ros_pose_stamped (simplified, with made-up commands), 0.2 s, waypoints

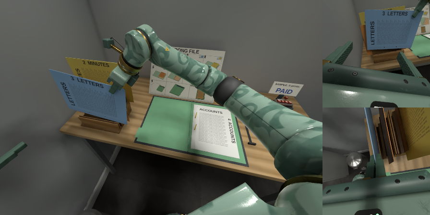R 553 -3 261, 32 53 -79, 83 -56 -5, 1. L 487 321 233, 75 -65 -7, -63 -69 -35, 110. Base. Head -22 46. Camera 144 -29 546, 65 -26 -72, -37 -93 0
right_pose: {position: {x: 0.5526, y: -0.0026, z: 0.2608}, orientation: {x: -0.839, y: -0.436, z: -0.277, w: 0.171}}
right_gripper: {position: 0.0015}
left_pose: {position: {x: 0.4873, y: 0.3213, z: 0.2326}, orientation: {x: 0.629, y: -0.373, z: 0.671, w: 0.122}}
left_gripper: {position: 0.1100}
base: {forward: 0.0000, left: 0.0000, turn_left: 0.000}
head: {pan: -0.381, tilt: 0.799}

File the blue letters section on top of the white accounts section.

right_pose: {position: {x: 0.5270, y: -0.0399, z: 0.2639}, orientation: {x: -0.811, y: -0.422, z: -0.346, w: 0.209}}
right_gripper: {position: 0.0000}
left_pose: {position: {x: 0.4871, y: 0.3206, z: 0.2331}, orientation: {x: 0.629, y: -0.373, z: 0.671, w: 0.121}}
base: {forward: 0.0000, left: -0.0001, turn_left: 0.000}
